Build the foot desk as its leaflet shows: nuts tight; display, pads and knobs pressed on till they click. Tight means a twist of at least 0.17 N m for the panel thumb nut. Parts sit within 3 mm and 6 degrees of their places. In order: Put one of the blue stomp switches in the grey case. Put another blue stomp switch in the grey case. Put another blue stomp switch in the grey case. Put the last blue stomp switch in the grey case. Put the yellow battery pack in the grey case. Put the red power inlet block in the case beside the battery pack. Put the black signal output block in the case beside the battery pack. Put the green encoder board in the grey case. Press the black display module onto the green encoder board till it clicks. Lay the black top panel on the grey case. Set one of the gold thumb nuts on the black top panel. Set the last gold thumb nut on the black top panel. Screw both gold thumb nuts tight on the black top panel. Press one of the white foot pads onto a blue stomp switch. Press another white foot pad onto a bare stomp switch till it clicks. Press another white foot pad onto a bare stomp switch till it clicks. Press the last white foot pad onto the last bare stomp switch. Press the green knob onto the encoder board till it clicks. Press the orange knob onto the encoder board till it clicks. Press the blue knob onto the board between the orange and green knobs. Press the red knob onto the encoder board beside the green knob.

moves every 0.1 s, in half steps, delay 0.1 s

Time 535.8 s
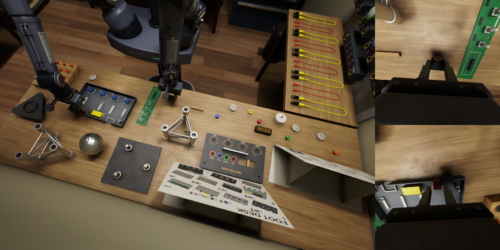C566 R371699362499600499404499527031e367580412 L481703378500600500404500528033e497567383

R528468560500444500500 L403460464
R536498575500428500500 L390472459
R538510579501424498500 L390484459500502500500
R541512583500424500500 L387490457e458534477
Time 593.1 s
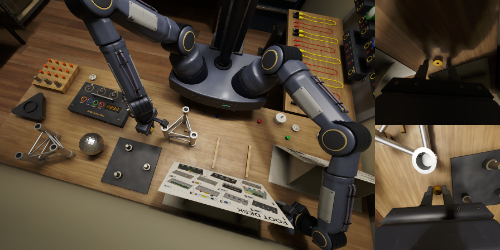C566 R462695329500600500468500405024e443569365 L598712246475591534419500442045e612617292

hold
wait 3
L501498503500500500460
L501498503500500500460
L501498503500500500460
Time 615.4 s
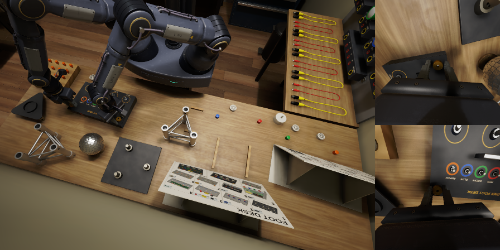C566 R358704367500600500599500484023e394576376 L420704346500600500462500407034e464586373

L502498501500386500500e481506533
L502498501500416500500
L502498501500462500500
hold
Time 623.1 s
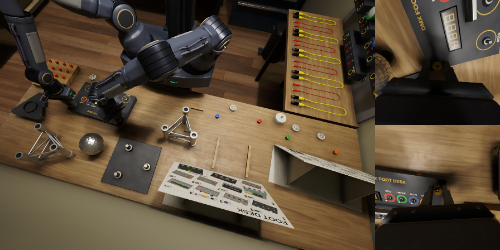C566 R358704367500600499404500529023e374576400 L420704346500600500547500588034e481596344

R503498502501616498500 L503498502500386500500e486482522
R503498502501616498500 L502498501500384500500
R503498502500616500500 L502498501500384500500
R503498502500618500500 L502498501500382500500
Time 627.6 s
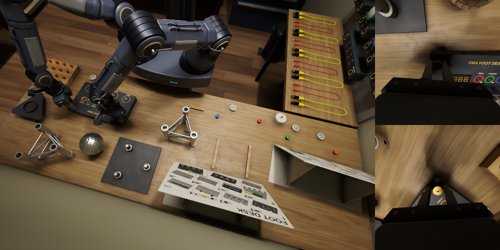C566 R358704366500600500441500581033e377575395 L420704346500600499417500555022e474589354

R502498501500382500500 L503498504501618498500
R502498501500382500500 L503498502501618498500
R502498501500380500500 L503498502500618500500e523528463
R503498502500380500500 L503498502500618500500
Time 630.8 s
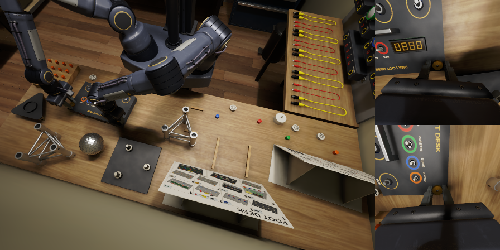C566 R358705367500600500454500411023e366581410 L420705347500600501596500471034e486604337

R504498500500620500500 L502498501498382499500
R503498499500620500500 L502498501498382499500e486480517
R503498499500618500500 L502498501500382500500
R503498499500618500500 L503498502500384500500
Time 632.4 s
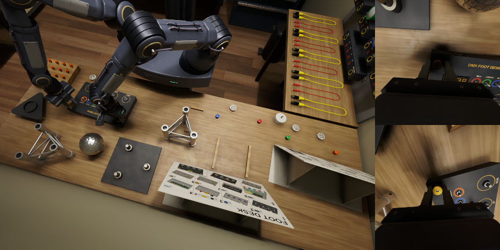C566 R358705367500600499566500575023e386575385 L420705346500600501400500508034e471588359

R502498501502616501500 L502498501500384500500
R502498501502616501500 L503500502500384500500
R502498501500616500500 L503500502498384499500
R502498501500584500500 L503498502498384499500
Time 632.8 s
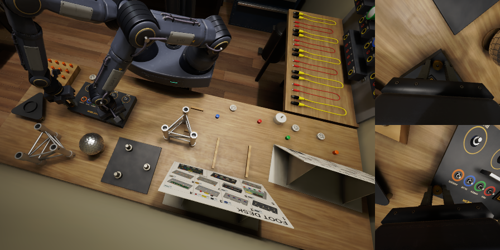C566 R358705367500600500600500501023e392576378 L420705346500600500427500432034e467586367

R502498501500540500500 L501498503499382502500
L502498501499384502500e482502531
L502498501500384500500
L502498501500416500500
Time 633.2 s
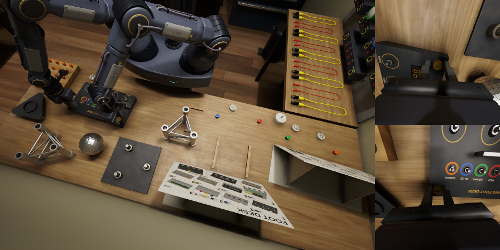C566 R358705367500600500599500483023e394577376 L420704346500600500501500400034e463586374

L502500501500460500500
hold
L502498501
hold
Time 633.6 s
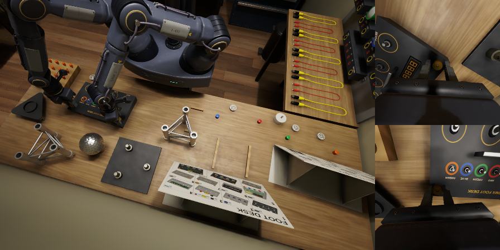C566 R358705367500600500599500484023e394577376 L420704346500600500519500402034e462587376

hold
R502498501500500500511 L502498501500500500466
hold
hold
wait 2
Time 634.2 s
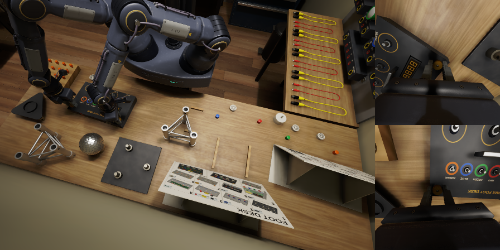C566 R358705366500600500599500484034e394577376 L420704346500600500519500402022e462587376

hold
R503498502499486502500 L503500502500516500500
R503498502499444502500 L503500502500558500500
R502498501500404500500 L503500502500600500500
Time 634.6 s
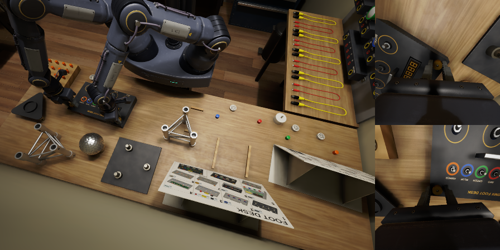C566 R358705367499600500600501500034e392576378 L420704346500600500502500400022e463586375

R502496501500388500500 L503500502500618500500
R502496501500382500500e466494536 L503500502500622500500
R503498502500382500500 L503500502500624500500
R502498501500384500500 L503500502500622500500
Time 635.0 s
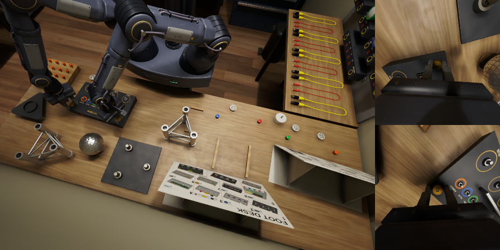C566 R358705367500600500567500574034e386575385 L420704346500600500425500434022e467586367

R502498501500382500500 L503500502500622500500
R502498501500382500500 L503500502500622500500e526512453
R502498501500382500500 L503500502500624500500
R503498502500384500500 L503500502502622501500
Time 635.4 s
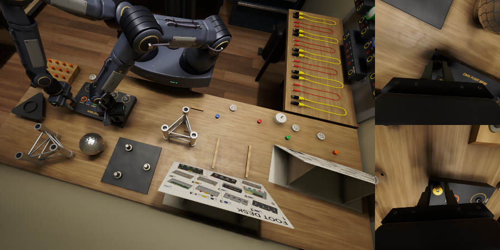C566 R358705366500600500489500599034e381575391 L420705346500600499401500516022e472588358

R503498502500384500500 L503500502501620498500
R503498502500382500500 L503500502501622498500
R502498501500384500500 L503500502500622500500
R502498501500382500500 L503500502500624500500
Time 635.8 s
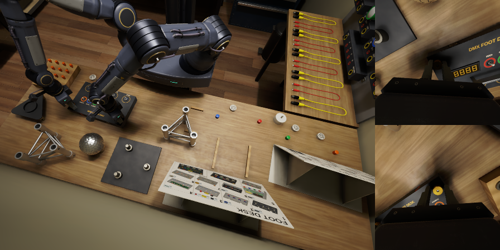C566 R358705367500600500419500558034e376576397 L420705346500600500448500586022e477591350

R502498501500382500500 L503500502500622500500
R502498501500384500500 L503500502500620500500
R502498501499384502500 L503500502500622500500
R503498502500382500500 L503500502500624500500e518532469
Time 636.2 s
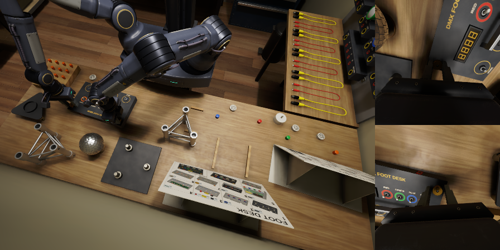C566 R358705366500600500402500478034e371578403 L420705346500600500532500595022e481596344

R503498502500382500500 L503500502500624500500
R502498501500382500500e471522534 L503500502500624500500
R502498501498384499500 L503500502500620500500
R501498503500382500500 L503500502500620500500
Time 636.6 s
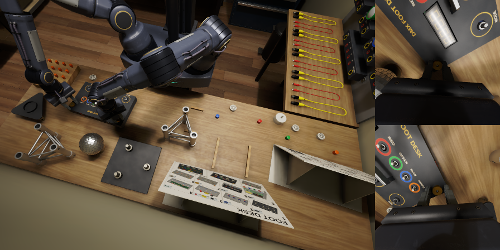C566 R358705366500600500452500412034e366581410 L420705346500600500594500535022e484601339

R503498502499382502500 L503500502500622500500
R503498502499382502500 L503500502500624500500
R503498502500382500500 L503500502500624500500e512528484
R502498501500396500500 L503500502500624500500
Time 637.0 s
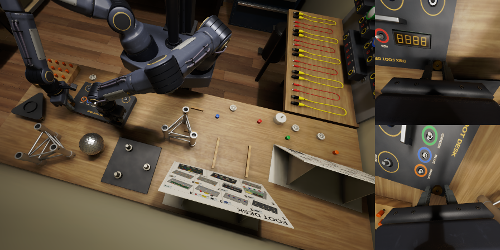C566 R358705367500600500533500406034e363584415 L420705346500600500587500451022e487606336

R502498501500436500500 L503500502500624500500
R502498501 L503500502500610500500
L503500502500564500500e504518493
L503500502500522500500
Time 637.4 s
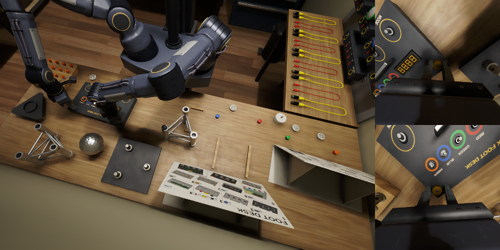C566 R358705367500600500558500419034e361585417 L420705346500600500536500407022e488609334

hold
hold
R502498501500500500466 L503500502500500500512
hold
hold
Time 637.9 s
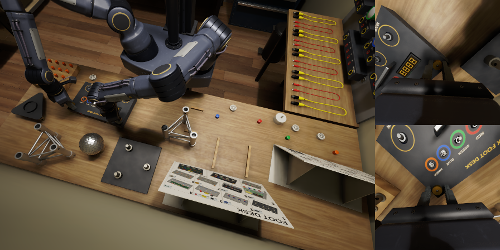C566 R358705366500600500558500419032e361585417 L420705346500600500532500405022e488610333

hold
hold
hold
R503498502500514500500 L502498501499486502500
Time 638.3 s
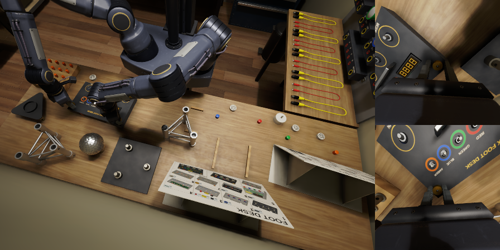C566 R358705367500600500558500418023e361585417 L420705346500600500532500405034e488610333

R503498502500554500500 L502498501499448502500
R503498502500592500500 L502498501500412500500
R504498500500612500500 L501496503500394500500
R504498500500616500500 L501496503500390500500e490484510
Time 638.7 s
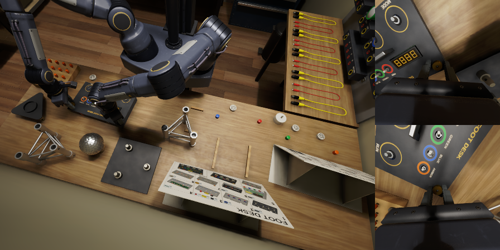C566 R358705367500600500506500400023e364583413 L420705347500600500576500435034e487607335

R504498500500614500500 L502498501500390500500
R503498499500616500500 L503500499500390500500
R503498499500616500500e515490477 L502498501500390500500
R503498499500614500500 L502498501500392500500
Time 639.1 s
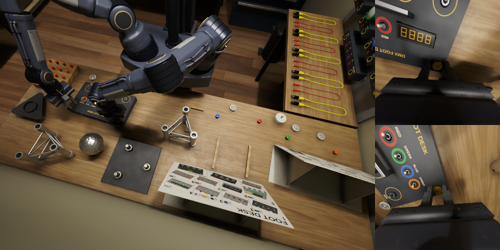C566 R358705367500600500431500428023e367580408 L420705346500600500600500508034e485603338

R503498499500612500500 L502498501500392500500
R503498499500612500500 L502498501500392500500e487484515
R503498499500616500500 L502498501500390500500
R503498499500616500500 L502498501500402500500
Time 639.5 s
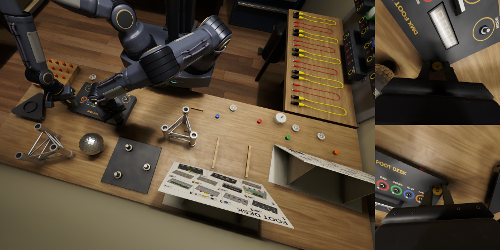C566 R358705367500600500400500491023e370578404 L420705347500600500573500569034e483600340

R503498499500614500500 L502498501500442500500
R503498499500614500500
R503498499500614500500
R502498501500614500500
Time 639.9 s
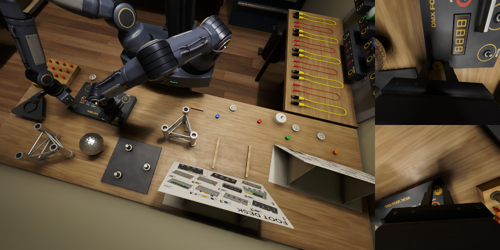C566 R358705367500600500433500574023e376575396 L420705346500600500544500590034e481597343

R502498501500614500500
R502498501500614500500
R502498501500612500500
R502498501500614500500
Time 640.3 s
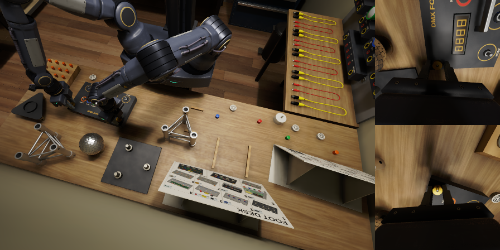C566 R358705367500600500509500600023e381575390 L420705346500600500544500590034e481597343

R502498501500614500500
R502498501500610500500
R502498501502602501500e522504473
R502498501502590501500
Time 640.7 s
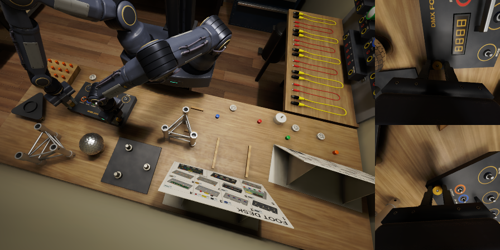C566 R358705367500600499570500571024e385575385 L420705346500600500544500590034e481597343

R502498501500572500500
R502498501499554502500
R502498501499528502500
hold
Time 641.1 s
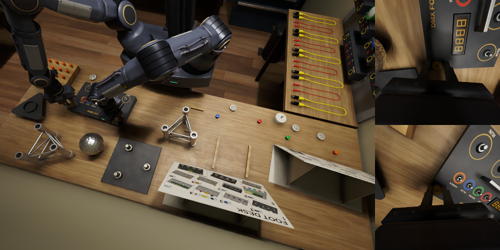C566 R358705367500600500595500531022e389575381 L420705346500600500544500590034e481597343

hold
R502498501500500500500 L502498501500500500466
hold
hold
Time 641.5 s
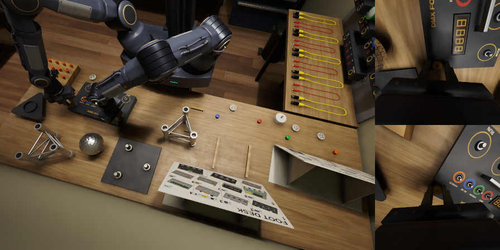C566 R358705367500600500595500531022e389575381 L420705346500600500544500590026e481597343

hold
hold
hold
R502498501500512500500
R502498501500550500500 L503500502500502500500
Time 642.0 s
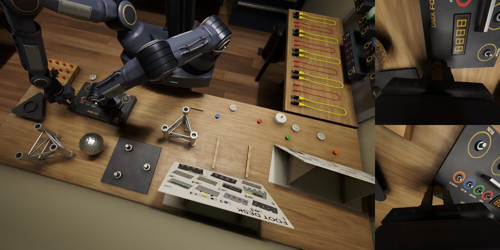C566 R358705367500600500596500528022e389575381 L420705346500600500544500590022e481597343

R502498501500576500500
R502498501500556500500
L503500502500502500500
hold
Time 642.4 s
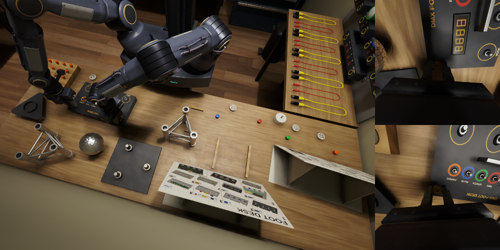C566 R358705366500600500600500494023e392576378 L420705346500600500545500589022e481597343

hold
L503500502499540502500
L503500502499580502500
L503500502500600500500
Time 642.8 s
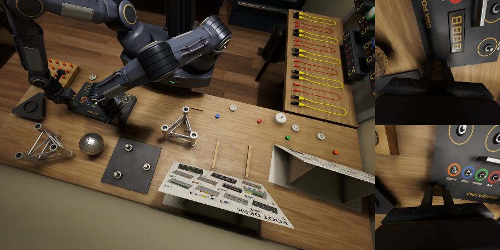C566 R358705366500600500600500494023e392576378 L420705346500600500567500574022e482598341

L503498502500602500500
L503498502500604500500e513526480
L503498504500598500500
L503500504500568500500
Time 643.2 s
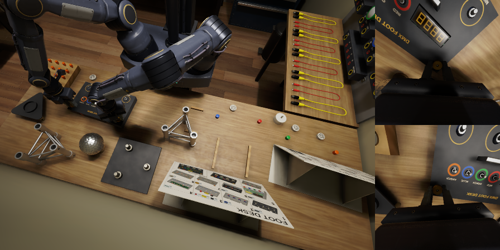C566 R358705366500600500600500494023e392576378 L420705346500600500599500514024e485603338

hold
hold
hold
R501498503500502500511 L502500501500502500510
hold
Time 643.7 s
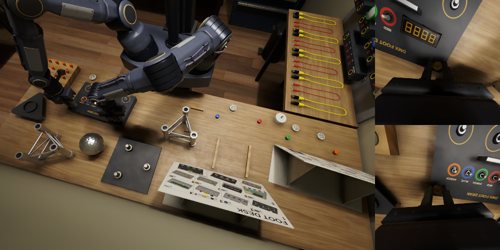C566 R358705366500600500600500494023e392576378 L420705347500600500600500502024e485603337

hold
hold
hold
hold
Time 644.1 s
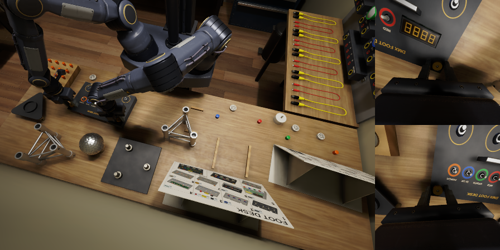C566 R358705367500600500600500493034e392576378 L420705347500600500600500501034e485603337

R504484500 L504482500
R504458500 L504458500
R522438498499496502500 L523438497499492502500
R549430495499490502500 L555432492500482500500
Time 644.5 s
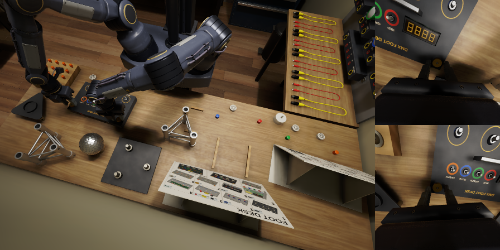C566 R359698366500600500600500494034e396571380 L421698346500600500600500503034e488598337

R581442490500482500500 L588440483500474500500e580440485
R609462486500474500500 L607450477500466500500e595440487
R626478484500470500500 L619458475500462500500e604440494
R631482484502470501500 L624460475501462498500
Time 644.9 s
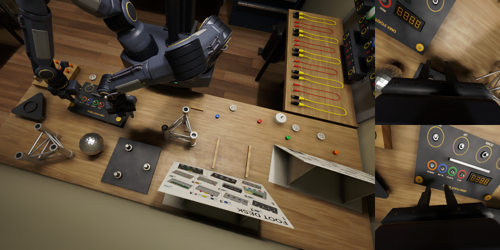C566 R376690364500600499600500508034e406563384 L438688342499600500597501522034e501588335

R629482483502470501500 L624460475501462498500
R633482483500470500500 L625458474500460500500
R632482485501470498500 L624460475500460500500
R632482485501470498500 L624462475501460498500
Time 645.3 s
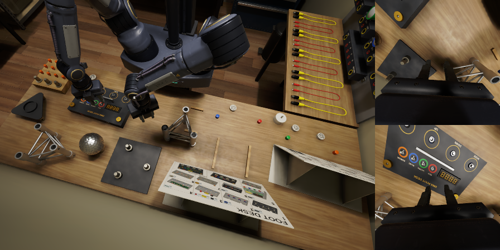C566 R406686359499600500595501531034e428556386 L467679336499600500586501551034e529572340

R629484483501468498500 L624470475501462498500
R626484484498470499500 L622480475501462498500
R629482483498470499500e572494522 L627486475500460500500
R629482483500470500500e570498523 L627486475500460500500
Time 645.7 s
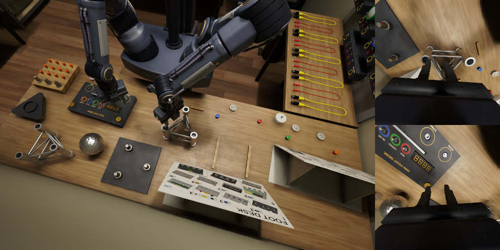C566 R433682355499600500586501551034e445554390 L492674330499600500568501573034e548564351

R629484483501468498500e570502523 L627486475500460500500
R626484484501470498500e567508524 L622488475501460498500
R629482483501470498500e562510524 L625488474501460498500
R629482483498470499500e560512520 L625486474499460497500
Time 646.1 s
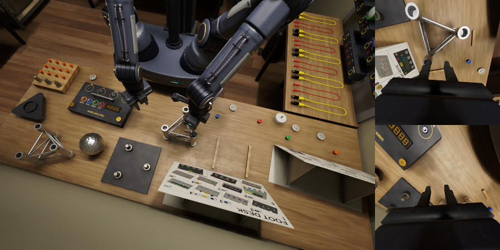C566 R460679351499600500572500569034e460555395 L519672324499600500544500590034e561560364

R626484484498470499500 L624486475498460499500
R625484485500470500500 L624486475500460500500
R620484487501472498500 L622488475500460500500
R609486486501474498500 L622488475501460498500
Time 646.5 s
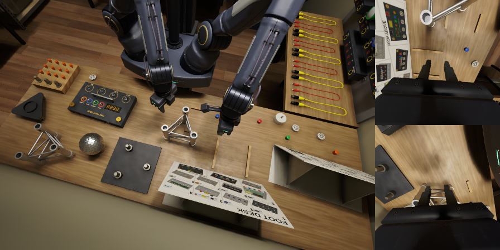C566 R483676348499600500558501581034e469558398 L541669319499600500520500598034e566558371

R592488487499476497500 L622486475499460497500
R574490491498480499500 L625486474499460497500
R551492494498488499500 L624486475500460500500
R533494498500492500500 L627486475500460500500e530522496
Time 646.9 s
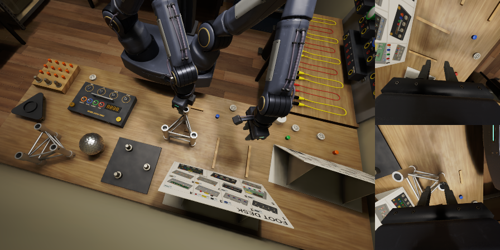C566 R501674345499600500544501590034e477562399 L567667313500600500491500600034e569558374

R514496499 L624486475500460500500e533526491
L624486475499460497500e532530484
L618488477499462497500
L608490480498466499500
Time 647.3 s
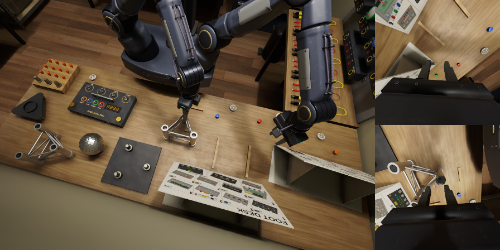C566 R505673345499600500542500591034e479564399 L596664307500600500461500592034e577565371

L593490481500468500500
L571490485500476500500
L549492491499484497500
L530494496499490497500
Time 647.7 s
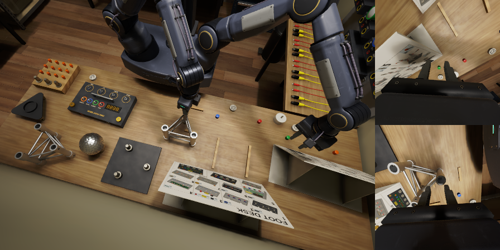C566 R505673345499600500543500591034e479564399 L612663303499600500445500583034e581571368

L513496501
L504498500
hold
hold
hold
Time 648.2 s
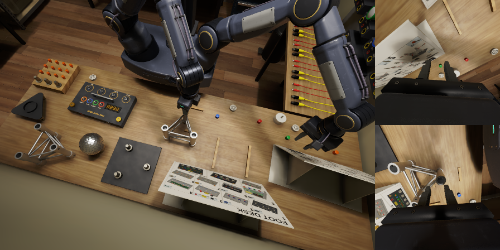C566 R504673345499600500543500590034e479564399 L614663303500600500443500582034e582572367

hold
hold
R496500503 L495496504
R495500504
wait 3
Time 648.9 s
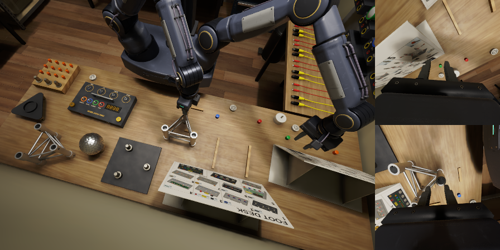C566 R504674345499600500543500590034e479564399 L614663303500600500443500582034e582571367

B499502500
B494508500
B486519500
B478530500
B472539500
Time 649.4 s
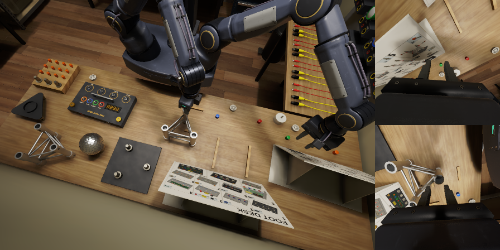C566 R509674347500600500543500590034e487564402 L619662305500600500443500582034e590571370

B467546501
L497498501 B464550501
B461554500
B461553500
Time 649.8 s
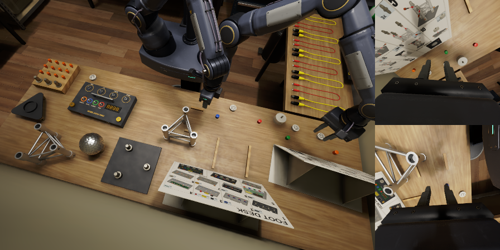C566 R529674354499600500542500591034e504564408 L639663312500600500443500582034e607571377

B462553501
B465548501
B471541500
B476532500
